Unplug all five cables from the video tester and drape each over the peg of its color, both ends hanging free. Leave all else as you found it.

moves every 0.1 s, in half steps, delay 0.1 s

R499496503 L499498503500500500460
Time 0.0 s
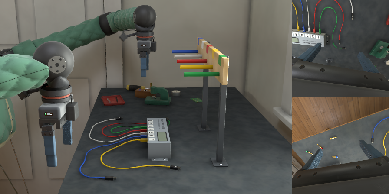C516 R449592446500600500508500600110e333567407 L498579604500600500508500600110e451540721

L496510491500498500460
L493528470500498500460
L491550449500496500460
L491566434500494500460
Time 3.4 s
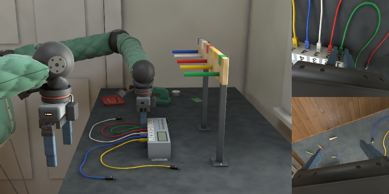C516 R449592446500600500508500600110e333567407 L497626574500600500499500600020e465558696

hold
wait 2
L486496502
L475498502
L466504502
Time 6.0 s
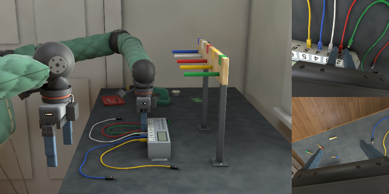C516 R449592446500600500508500600110e333566407 L497625566500600500500500600020e467558689

hold
hold
L499496503500500500480
hold
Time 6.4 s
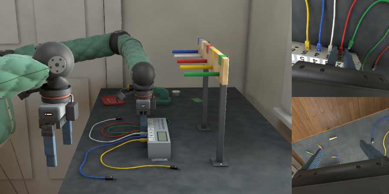C516 R449592445500600500508500600110e333567407 L497626566500600500500500600020e467559689

hold
hold
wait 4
L485496500
L474498500
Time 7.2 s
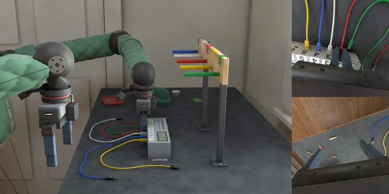C516 R449592446500600500508500600110e333567407 L497626567500600501500499600010e467559689

L468504501498500501500
L472514501
L486524502
L496528502500500500510
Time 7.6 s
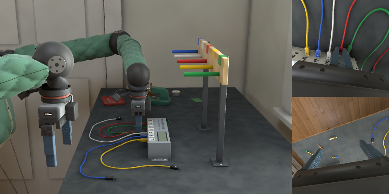C516 R449592446500600500508500600110e333567407 L492628566500600500500500600010e467559690

L499520503
hold
hold
hold
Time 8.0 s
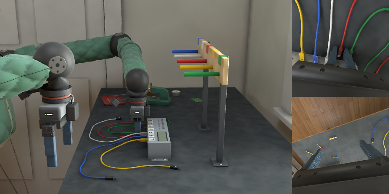C516 R449592446500600500508500600110e333567407 L492632566500600500500500600020e467562690

hold
hold
L499478503e500490491
L498460501
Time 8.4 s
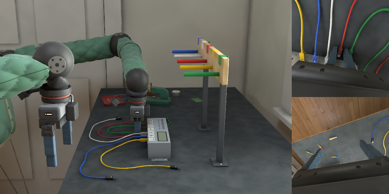C516 R449592446500600500508500600110e333567407 L491632566500600500500500600020e467562690

L501448497
L507450490
L517462475
L524482465
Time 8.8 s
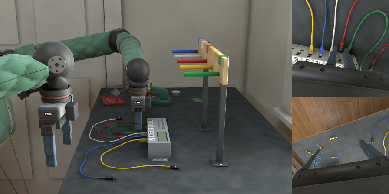C516 R449592446500600500508500600110e333567407 L493622565500600500500500600020e467557689

L521500469
L512514484
L505522496
L501522502
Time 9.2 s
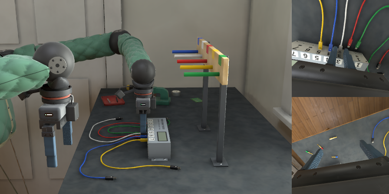C516 R449592445500600500508500600110e333566407 L497623559500600500500500600020e468557682

L498514501
hold
hold
L499496503500500500480
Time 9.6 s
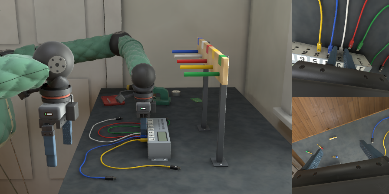C516 R449592446500600500508500600110e333566407 L497626559500600500500500600020e468559682

hold
hold
hold
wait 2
L485496500
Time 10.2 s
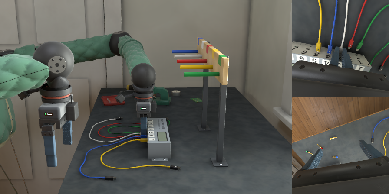C516 R449592446500600500508500600110e333566407 L497626559500600500500500600010e468559682

L474498500
L468504501
L470514502
L484524503e504516489
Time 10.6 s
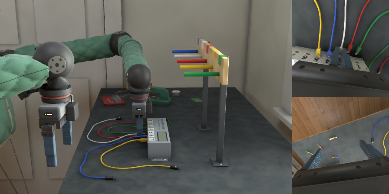C516 R449592445500600500508500600110e333567407 L493627559500600500500500600010e468559683

L494530501500500500510e504518489
L500518500e504514485
hold
L499496503
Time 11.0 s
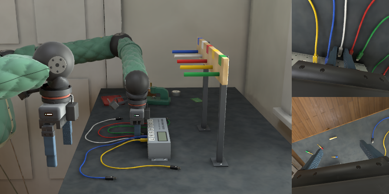C516 R449592446500600500508500600110e333566407 L491632559500600500500500600020e468561682

hold
hold
L499478503
L499458503
